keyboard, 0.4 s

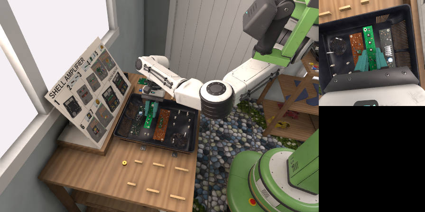R 6 693 609, -9 89 -44, -98 0 20, 25. Base. Camera 778, 5 72 69, 100 -7 0

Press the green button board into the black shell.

> d1 f30 w5 x11
